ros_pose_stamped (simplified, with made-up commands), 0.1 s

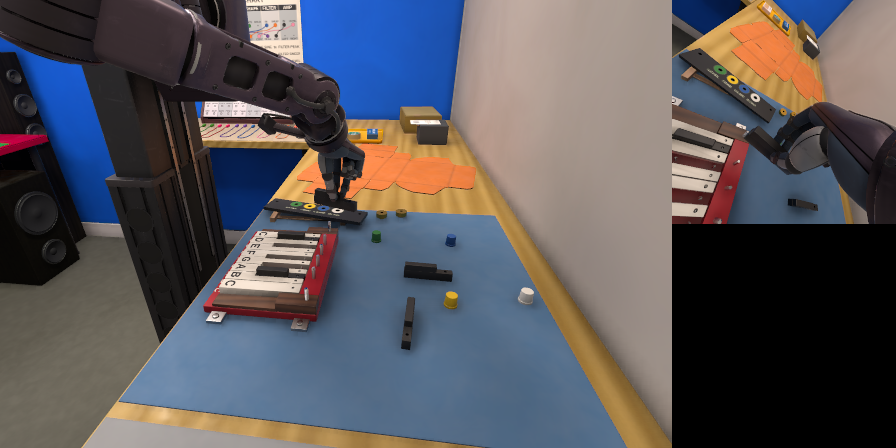R 328 -187 135, 0 0 -100, 32 95 0, 7, tips 12 29 104, 20 49 105, 5 48 105, -9 35 47, -18 35 43. Base. Camera 409 -767 374, -13 88 -46, 99 13 -2
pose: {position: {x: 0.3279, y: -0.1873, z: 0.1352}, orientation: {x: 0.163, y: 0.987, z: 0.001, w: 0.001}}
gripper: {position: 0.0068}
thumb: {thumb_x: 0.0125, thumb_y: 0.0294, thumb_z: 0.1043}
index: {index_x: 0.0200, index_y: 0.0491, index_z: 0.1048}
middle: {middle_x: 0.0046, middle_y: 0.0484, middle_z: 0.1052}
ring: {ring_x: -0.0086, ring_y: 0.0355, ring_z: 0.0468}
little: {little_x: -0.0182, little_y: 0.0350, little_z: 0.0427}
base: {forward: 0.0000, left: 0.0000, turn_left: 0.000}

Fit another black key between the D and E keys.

pose: {position: {x: 0.2744, y: -0.1964, z: 0.1109}, orientation: {x: 0.054, y: 0.999, z: 0.002, w: -0.003}}
gripper: {position: 0.0000}
thumb: {thumb_x: 0.0139, thumb_y: 0.0438, thumb_z: 0.0988}
index: {index_x: 0.0188, index_y: 0.0421, index_z: 0.1024}
middle: {middle_x: 0.0044, middle_y: 0.0412, middle_z: 0.1020}
ring: {ring_x: -0.0087, ring_y: 0.0357, ring_z: 0.0465}
little: {little_x: -0.0179, little_y: 0.0351, little_z: 0.0427}
base: {forward: -0.0001, left: 0.0001, turn_left: 0.000}
